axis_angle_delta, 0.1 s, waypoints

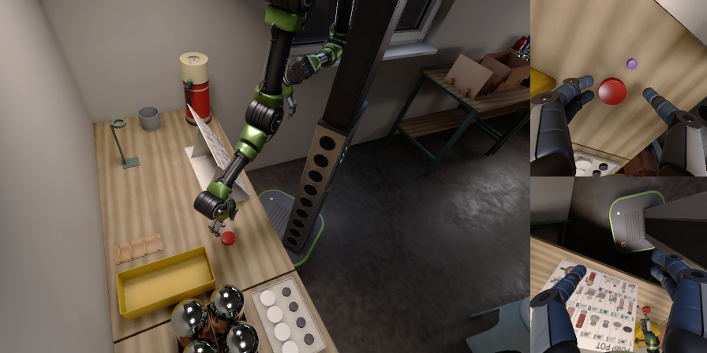R 163 -45 297, 0 0 -100, -100 9 0, 92, tips 0 -55 146, 12 54 147, -12 54 147. L 94 474 67, 4 -4 -100, -15 -99 4, 69, tips 0 44 145, 12 -42 147, -12 -43 146. Base. Camera -263 962 1041, 27 -61 -74, -85 -51 11

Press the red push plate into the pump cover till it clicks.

right position: 0.1 -0.1 0.0; rotation: 0.15 -0.09 -0.98 0.5; gripper: 9.2; thumb: 0.0 0.0 0.0; index: 0.0 0.0 0.0; middle: 0.0 0.0 0.0
left position: -2.1 0.8 -1.0; rotation: 0.12 0.22 0.97 9.1; gripper: 6.9; thumb: 0.0 0.0 0.0; index: 0.0 0.0 0.0; middle: 0.0 -0.1 0.0
base: 0.0 0.0 0.0
